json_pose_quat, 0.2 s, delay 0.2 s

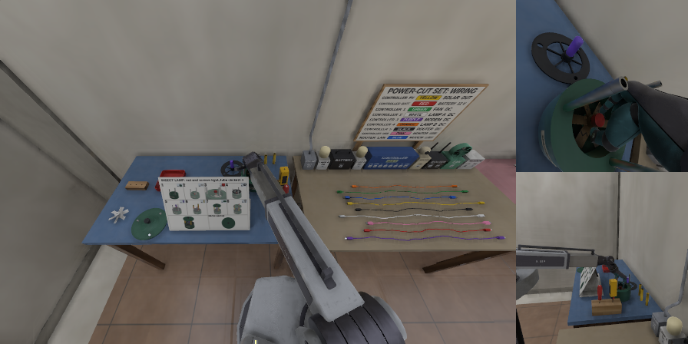R 662 392 86, -3 -20 -98, 93 36 -10, 14, tips 15 25 122, 15 73 123, 7 36 87, -9 31 79, -18 32 70. Base. Camera 28 192 893, 62 17 -77, 27 -96 0
{"arm": {"position": [0.662, 0.392, 0.086], "rotation": [0.043, 0.559, 0.823, -0.091], "gripper": 0.014, "thumb": [0.015, 0.025, 0.122], "index": [0.015, 0.073, 0.123], "middle": [0.007, 0.036, 0.087], "ring": [-0.009, 0.031, 0.079], "little": [-0.018, 0.032, 0.070]}, "base": [0.000, 0.000, 0.000]}

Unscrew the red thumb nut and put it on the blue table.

{"arm": {"rotation": [0.044, 0.558, 0.823, -0.092], "gripper": 0.010, "thumb": [0.015, 0.027, 0.122], "index": [0.015, 0.068, 0.123], "middle": [0.006, 0.036, 0.086], "ring": [-0.009, 0.031, 0.078], "little": [-0.018, 0.032, 0.071]}}
